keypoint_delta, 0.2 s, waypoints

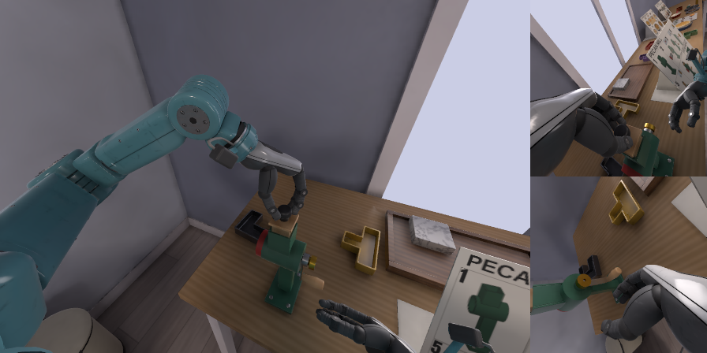R 109 415 158, -91 0 42, 26 79 56, 42, tips 15 18 124, 21 75 125, 4 75 125. L 36 269 271, 12 97 -22, -89 1 -45, 20, tips 15 -30 124, 21 -64 125, 4 -65 125. Base. Head 27 36. Camera 543, 0 58 81, 100 0 0

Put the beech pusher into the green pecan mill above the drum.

R499500500t500499500i501500500m500500500 L500516500513500507487500493t501489497i500507498m500504499 B500499500 E496500
